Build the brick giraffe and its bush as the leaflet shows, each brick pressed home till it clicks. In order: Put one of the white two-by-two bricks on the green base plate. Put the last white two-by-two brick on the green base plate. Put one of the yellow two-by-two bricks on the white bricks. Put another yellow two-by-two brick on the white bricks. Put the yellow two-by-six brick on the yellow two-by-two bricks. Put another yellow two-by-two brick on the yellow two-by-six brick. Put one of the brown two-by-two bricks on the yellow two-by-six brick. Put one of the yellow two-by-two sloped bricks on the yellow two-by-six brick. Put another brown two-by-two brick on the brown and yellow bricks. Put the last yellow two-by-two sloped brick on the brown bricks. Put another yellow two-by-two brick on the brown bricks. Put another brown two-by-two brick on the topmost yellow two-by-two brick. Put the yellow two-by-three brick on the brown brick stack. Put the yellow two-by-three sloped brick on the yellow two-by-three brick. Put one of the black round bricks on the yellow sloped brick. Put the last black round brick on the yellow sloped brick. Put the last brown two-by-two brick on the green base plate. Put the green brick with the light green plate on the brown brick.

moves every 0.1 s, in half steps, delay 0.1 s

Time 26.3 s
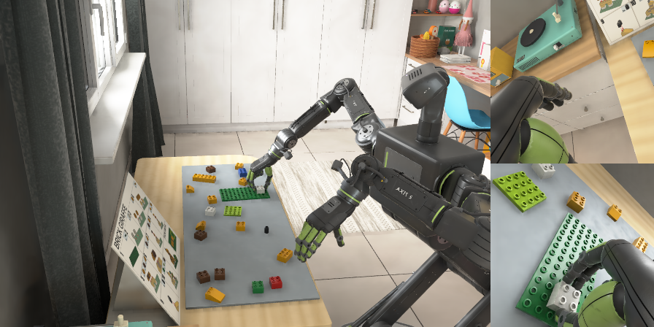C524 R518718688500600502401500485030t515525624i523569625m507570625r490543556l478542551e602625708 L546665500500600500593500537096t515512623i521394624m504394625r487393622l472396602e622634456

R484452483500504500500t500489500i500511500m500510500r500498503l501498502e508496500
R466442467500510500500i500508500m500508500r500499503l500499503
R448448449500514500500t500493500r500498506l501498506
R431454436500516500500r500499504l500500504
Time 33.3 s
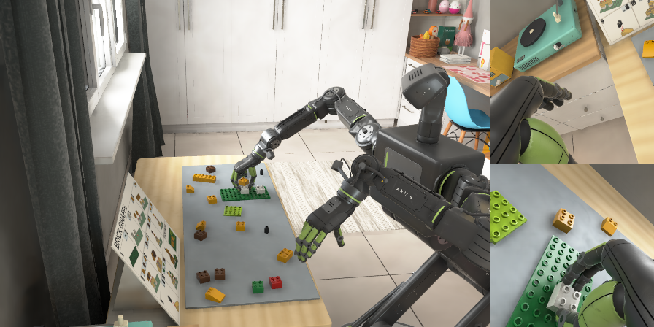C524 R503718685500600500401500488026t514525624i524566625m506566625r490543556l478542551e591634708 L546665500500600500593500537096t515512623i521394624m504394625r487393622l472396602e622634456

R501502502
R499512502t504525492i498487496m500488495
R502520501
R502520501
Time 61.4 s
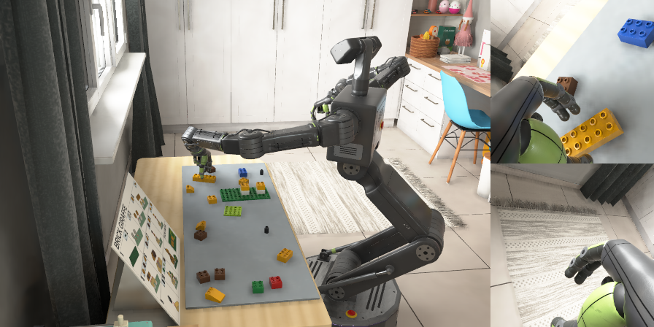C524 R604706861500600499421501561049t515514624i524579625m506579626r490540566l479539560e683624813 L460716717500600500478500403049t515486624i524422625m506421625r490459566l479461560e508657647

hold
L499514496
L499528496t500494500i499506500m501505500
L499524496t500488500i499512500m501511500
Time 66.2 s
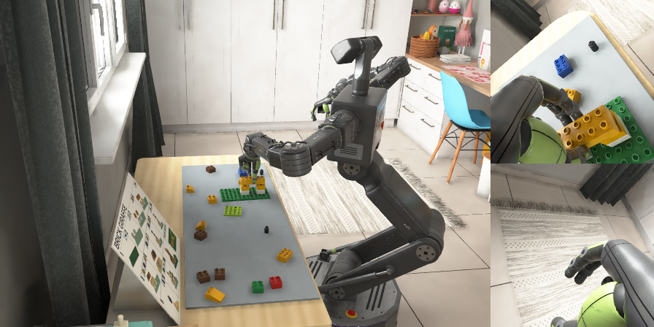C524 R604706861500600499421501561049t515514624i524579625m506579626r490540566l479539560e682624813 L510708686500600501519501402026t514475624i524435626m507433625r490457556l478458551e540648593

L500506500t503480494i498511496m499509496
hold
L502502499t503479494
L502502501t503474492i498514496m499511496
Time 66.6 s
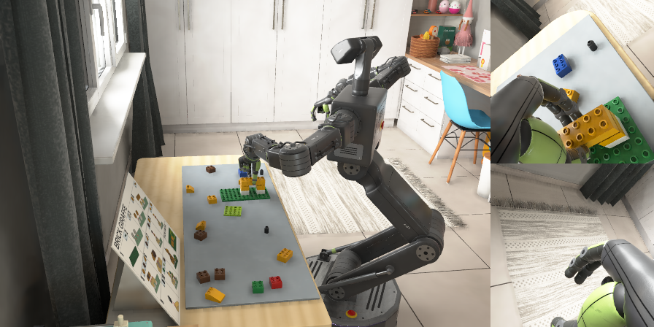C524 R604706861500600499421501561049t515514624i524579625m506579626r490540566l479539560e682624813 L510708686500600501519501402026t515475624i524434625m507434625r490457556l478458551e540648593

L497502503t504470489i498516495m499513495
L494502500t504469489m499514495
L493502496
L497502495
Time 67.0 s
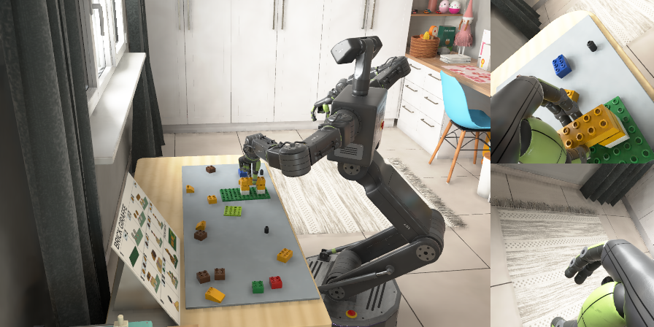C524 R605706861500600499421501561049t515514624i524579625m506579626r490540566l479539560e682624813 L510708686500600501519501402026t515475624i524434625m506434625r490457556l478458551e539648593

L502502494t503471490i497516495m499513495
L501504498t503473491i497515495
L500506500t503474491m499512495
L498514501t504475492i498514496
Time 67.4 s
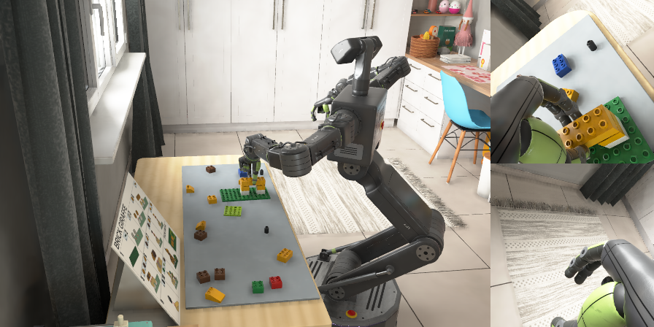C524 R605706861500600499421501561049t515514624i524579625m506579626r490540566l479539560e682624813 L510708686500600501519502402026t514475624i523434625m506434625r490457556l478458551e540648593

L498524501m500511496
L498524499t504473491
L499522498499500498500t504470490i498515495m500512496
Lt504468489
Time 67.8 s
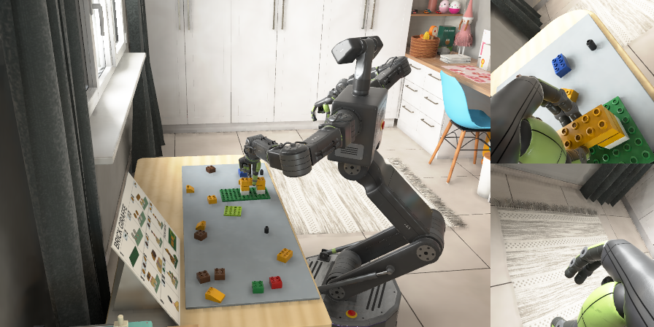C524 R605706861500600499421501561049t515514624i524579625m506579626r490540566l479539560e682624813 L510709686499600502519502402026t514476624i523436625m507435624r490457556l478458551e539649593

Lt504467488m499513495
Li498516495
L499524498
L499528498
hold
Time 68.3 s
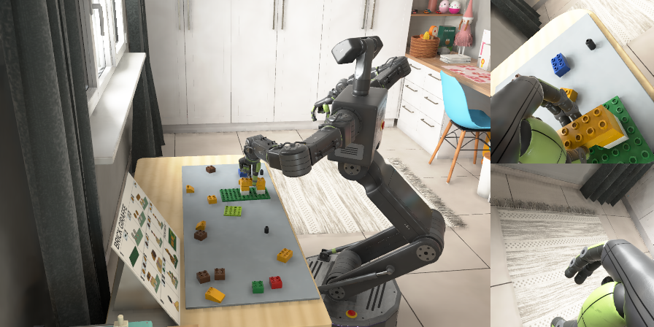C524 R605706861500600499421501561049t515514624i524579625m506579626r490540566l479539560e682624813 L510710687499600502519502402025t514476624i523436625m506435623r490457556l478458551e539649593

hold
L497512497t503475492i499511496m500509497
L495504496t501491498i500504499m500503499
L495500496t500501500i500499500m500499500
L495496496
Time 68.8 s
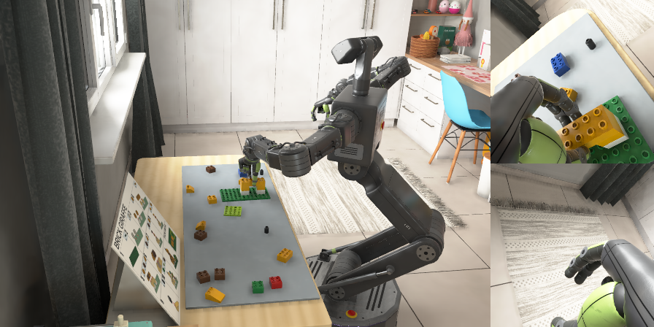C524 R604706861500600499421501561049t515514624i524579625m506579626r490540566l479539560e682624813 L510710686500600501518501402027t515477624i524435625m507435624r490457556l478458551e539649593

L497484497t500503500i499498500m500498500
L496470499t500504500i500495500m500496500r500500501
L483454493500498500500t500510500i500486500m500488501r500503503l500501501
L463446485t500507500i500488500r500502506l501502505
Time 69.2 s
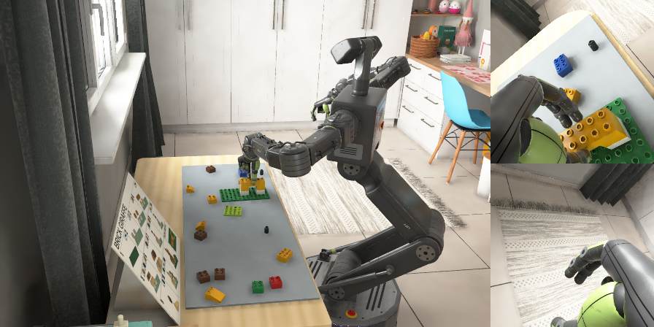C524 R604706861500600499421501561049t515514624i524579625m506579626r490540566l479539560e683624813 L509705686500600501519501402035t515481624i524431625m506431624r490458556l478458551e540648593

L437454473500496500500t500503500r500501504l500501504
Re500500500 L418468465498494499500i500498500r500500506l500501503e492488506
L409488461498494499500l501502503
L408504460500494500500r500500504
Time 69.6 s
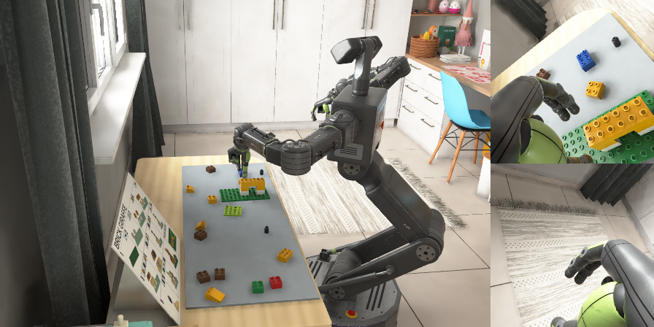C524 R604706861500600499421501561049t515514624i524579625m506579626r490540566l479539560e682624813 L495696680500600501522501402050t514486624i524421625m506421625r490460563l478460555e539646594

L413528462500494500500r500500502l501501502
L418544465l500500501
L432560469498496501500r500500501
L445568475498494501500l500499501
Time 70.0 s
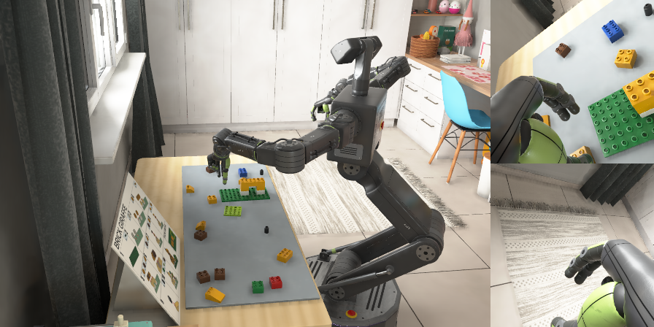C524 R604706861500600499421501561049t515514624i524579625m506579626r490540566l479539560e682624813 L477703672500600501525501403049t514486624i524421625m506421625r490460565l479462558e534648598

L465560483
L486544492l500499501
L497524497
hold
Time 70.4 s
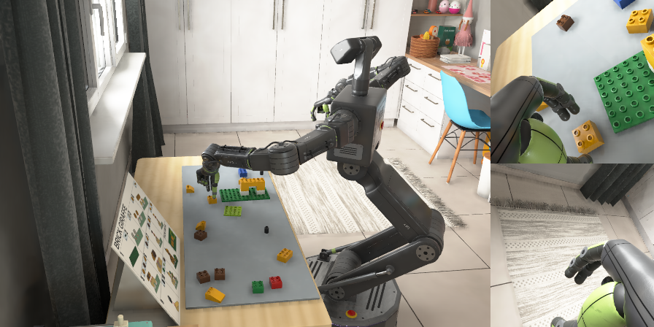C524 R604706861500600499421501561049t515514624i524579625m506579626r490540566l479539560e682624813 L471715669500600500528500404049t514486624i524421625m506421625r490460566l479461559e531651600

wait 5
L500498500
hold
hold
L500500500
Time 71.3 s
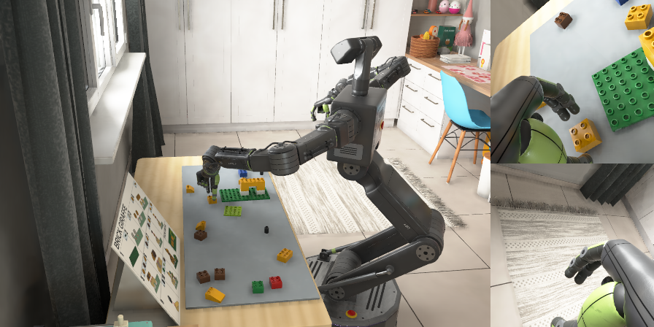C524 R604706861500600499421501561049t515514624i524579625m506579626r490540566l479539560e682624813 L471715669500600500528500404049t514486624i524421625m506421625r490460566l479461559e531651600

L500502500
L499518502
L499532504t501494500i500506500m500505500
L499526502t501488500i500512500m500511500
L500510500t500488500i500512500m500511500
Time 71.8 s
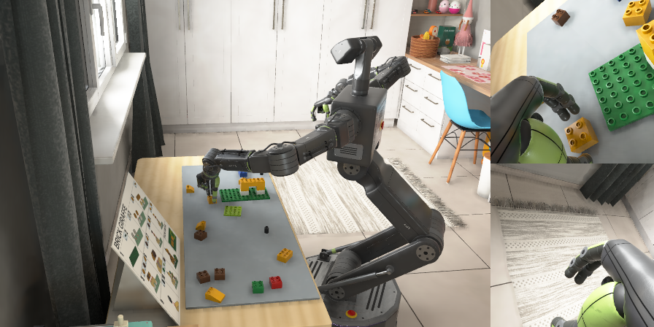C524 R604706861500600499421501561049t515514624i524579625m506579626r490540566l479539560e682624813 L471720669500600500528500404044t515483624i524424625m506424625r490460566l479461559e531652601

Lt500490500i500505500m500510500
L500496500t500501500i500505500m500504500e498492501
L498486499t501495499i499504499m500502499
L499472502t502480494i499511497m499508496r500500497l500500498
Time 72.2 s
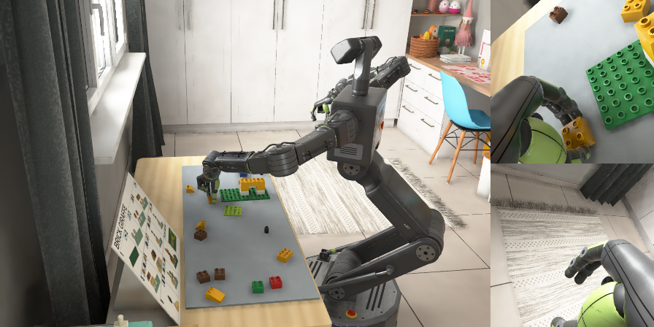C524 R604706861500600499421501561049t515514624i524579625m506579626r490540566l479539560e682624813 L471720669500600500528500404029t515477625i524433626m507433626r490460566l479461559e530651601

L506458502t504465487i498515495m499514494l501500497
L511452505t504464485i498517494m499515493r500500497
L509468505t504464485i498519493m499517493r500500497l501499497
L504488501r500500497
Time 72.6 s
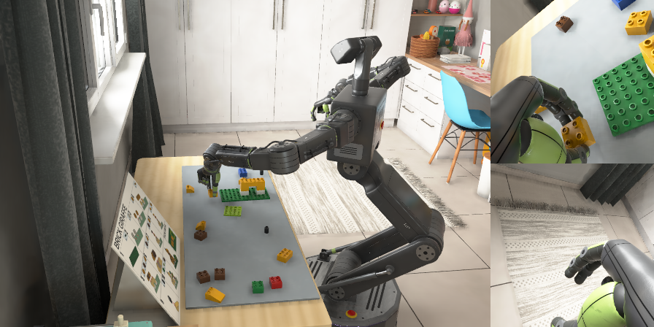C524 R604706861500600499421501561049t515514624i524579625m506579626r490540566l479539560e682624813 L472711670500600500528500404025t515474624i524433625m506433624r490460563l479461556e532649599

Lr500500497l500500498
Lt503467487i497518494m500516494r500500497l500500498
L500496500t503471489i497516495m500514495l500500498
L507480504t502473491i497515496m500513496r500499497l500499498
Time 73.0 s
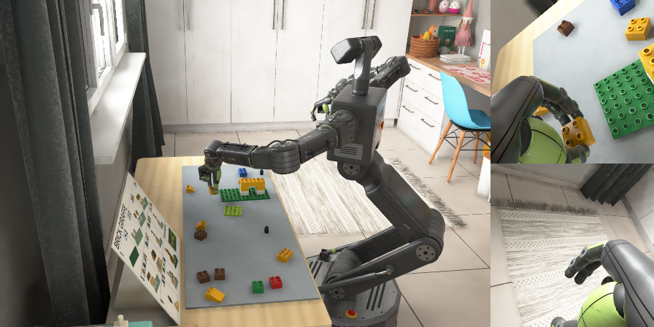C524 R604706861500600499421501561049t515514624i524579625m506579626r490540566l479539560e682624813 L472711670500600500528500404025t515474624i524434625m506433625r490460559l479460554e532649599

L518458510501502498500t502475492i498514496m499512496l500499498
L540440518501506498500t502477493i498513496
L559430528500508500500t502479494m500511496r499499499l500499499
L575438535500508500500t502480494i499512497m500510496
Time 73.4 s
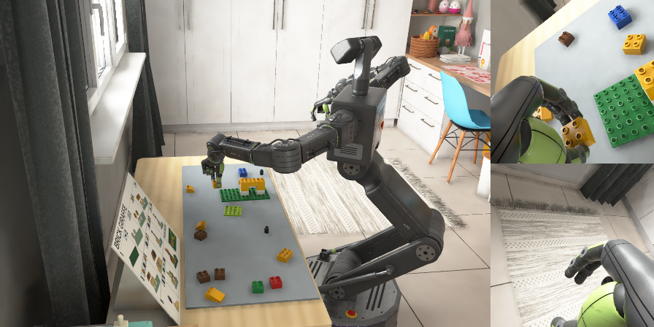C524 R604706861500600499421501561049t515514624i524579625m506579626r490540566l479539560e682624813 L479701673500600500525500403026t515474624i523433625m506433625r490459557l478459551e535647596

L584454540501508498500t502479494i499511497r500499499
L586490542501508496500t502475492i499513496m499511496r500498499
L578522538501508498500t503473491i498514496m499512495
L551540524501506498500t503472491
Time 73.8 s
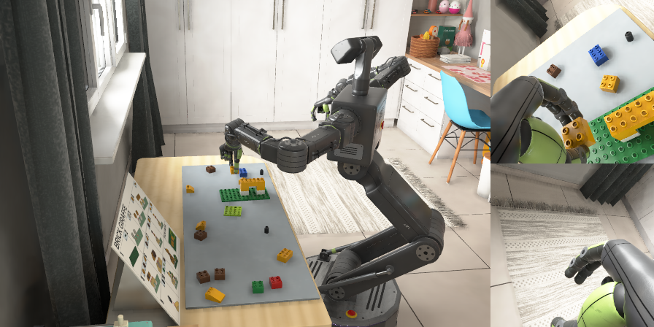C524 R604706861500600499421501561049t515514624i524579625m506579626r490540566l479539560e682624813 L497695682501600500519500402026t515475624i524434625m506433625r490457556l478458551e538646594

L524542511t503472490i498515495m500513495
L508528502
hold
hold
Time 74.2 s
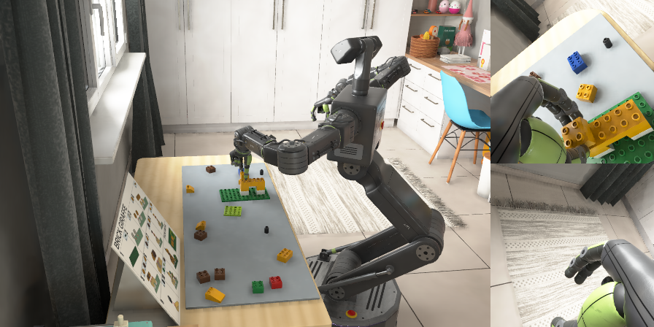C524 R604706861500600499421501561049t515514624i524579625m506579626r490540566l479539560e682624813 L502702684501600500517500402026t515474624i524434625m507433625r490457556l478458551e538647594

hold
L498504499t503474491i498514496m499512495
L498510499501500502500
L498510499t503475492i498513496
L498506499
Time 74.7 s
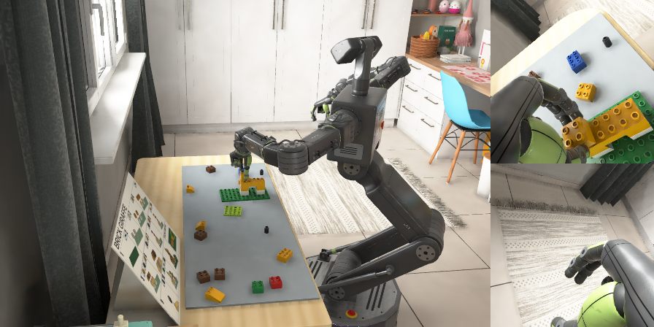C524 R604706861500600499421501561049t515514624i524579625m506579626r490540566l479539560e682624813 L502703684500600501517501402026t515474624i524434626m506433625r490457556l478458551e538648594

L498504501
L497502503
L496500499
L497500495
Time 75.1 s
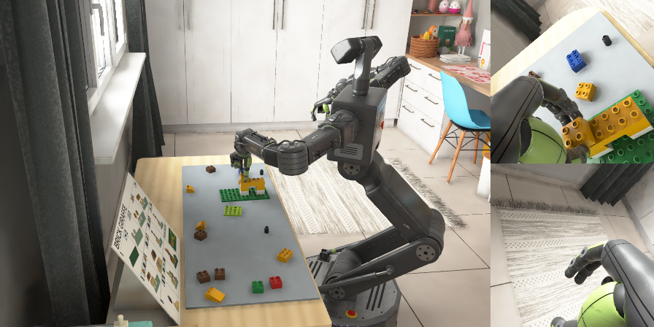C524 R604706861500600499421501561049t515514624i524579625m506579626r490540566l479539560e682624813 L502704685500600501517501402026t515474624i524434625m506433625r490457556l478458551e538648594

L502502494
L505502497
L503502503
L498502506
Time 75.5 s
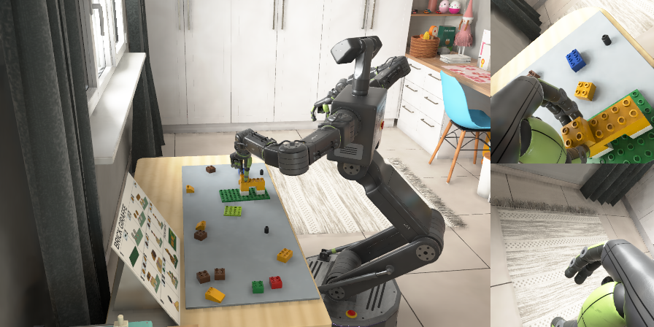C524 R604706861500600499421501561049t515514624i524579625m506579626r490540566l479539560e682624813 L502704684500600501517501402026t515474624i524434625m506434625r490457556l478458551e538648594

L497502503
L496504499
L497514497
L497522497
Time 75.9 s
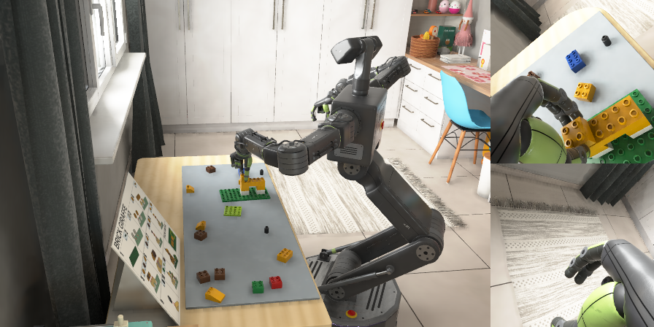C524 R605706861500600499421501561049t515514624i524579625m506579626r490540566l479539560e682624813 L502704685500600501517501402026t516475624i524434625m506434625r490457556l478458551e538648594

L499522498
Lt501473491
Lt502470489i498515495m499512495
Lt502469489m499513495
Lt502476493i499512497m500510497
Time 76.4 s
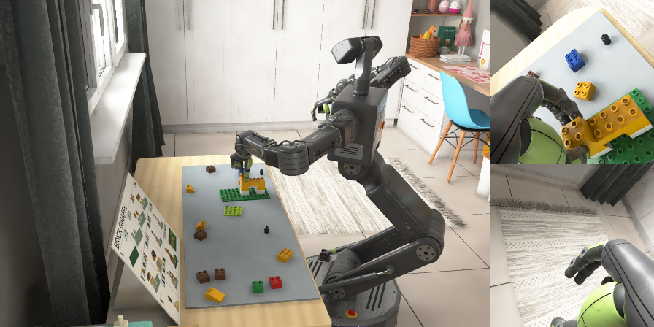C524 R605706861500600499421501561049t515514624i524579625m506579626r490540566l479539560e682624813 L502705685500600501518501402026t515475624i523434625m506434624r490457556l478458551e538648594

L497508497t500492498i500504499m500504499
L497502497t500501500i500499500m500499500
L497500497t500503500i500497500m500497500
L497496497t500501500i499500500m500499500
L499484498t500502500i500498500m500498500e501490498
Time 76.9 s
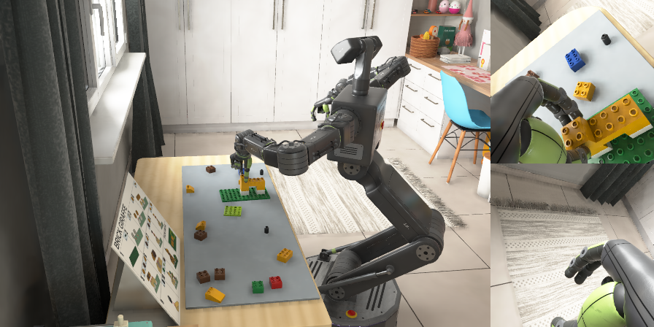C524 R604706861500600499421501561049t515514624i524579625m506579626r490540566l479539560e682624813 L502705684500600501517501402031t515477624i524432625m506431625r490457556l478458551e538648594

L497468503t500508500i500491500m500492500r500501502l500501501
L486458519500496500500t500508500i500489500m500490500r500500504l501503503
L474456538500490500500i500492500r500501505l501502505
L460462559500486500500r500503505l500501503
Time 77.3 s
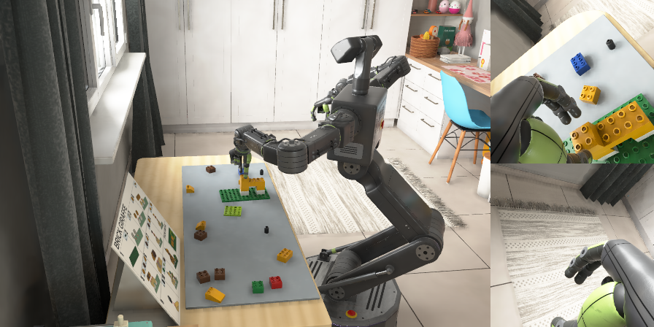C524 R604706861500600499421501561049t515514624i524579625m506579626r490540566l479539560e682624813 L500698687500600501520501402046t515484624i524423626m506423625r490457559l479460553e534646597

Re498500499 L449474575499484502500r500503504l500500502e438484563
Re502508499 L445486582499484502500r500502503l500500502e435482572
L445496582500482500500r500500502
L446506582500482500500r500500502
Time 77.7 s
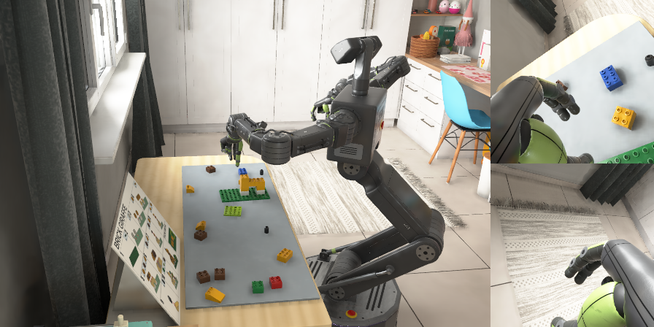C524 R604706861500600499421501561049t515514624i524579625m506579626r490540566l479539560e683625813 L489693703500600500531500405049t515485624i524421625m506421625r490460564l478461556e521643612

L446514582499482502500r500500502l501500502
L447522580499482502500
L448532576499482502500e465502583
Re498502501 L451540573501482502500l500500501
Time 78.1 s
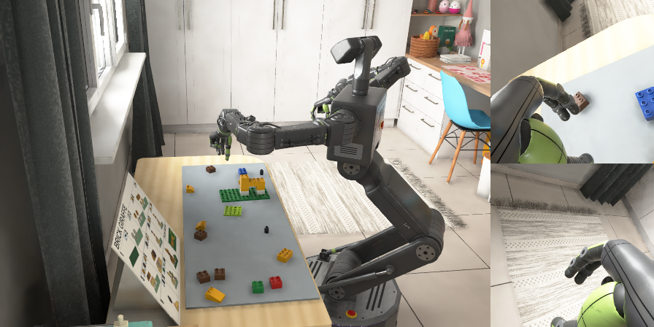C524 R604706861500600499421501561049t515514624i524579625m506579626r490540566l479539560e683625813 L478696721501600500544500410049t515486624i524421625m506421625r490460566l479461558e511643630

L452546571501484502500l500500501
L457556562502484501500
L464566552500484500500
L478558533
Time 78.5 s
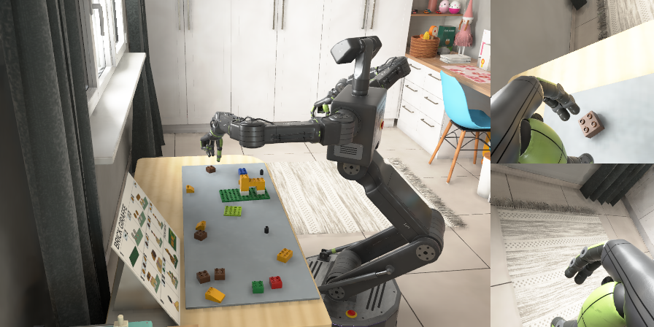C524 R604706862500600499421501561049t515514624i524579625m506579626r490540566l479539560e683625813 L468707736501600500554500416049t515485624i524421625m506421625r490460566l479461559e507648648

L489544516
L496524501
hold
hold
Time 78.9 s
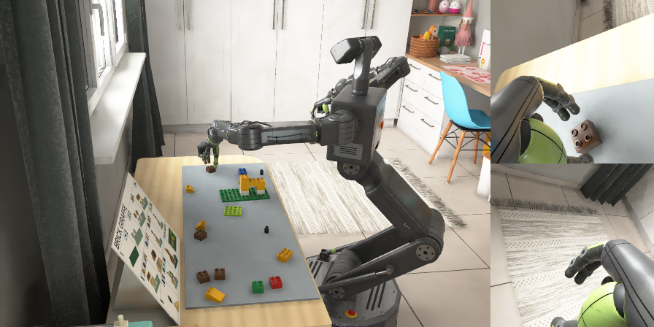C524 R604706861500600499421501561049t515514624i524579625m506579626r490540566l479539560e683625813 L466715740501600500556499417049t515485624i524421625m506421625r490460566l479461559e507652651

hold
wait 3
L501498496
hold
hold
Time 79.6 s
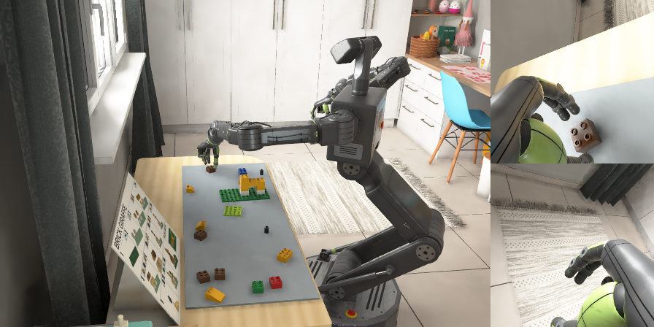C524 R604706861500600499421501561049t515514624i524579625m506579626r490540566l479539560e683625813 L466715740500600500556500417049t515485624i524421625m506421625r490460566l479461559e507652651

hold
L500516500
L499532502t500494501i500506500m500505501
L499526502t500488501i500512500m500511501
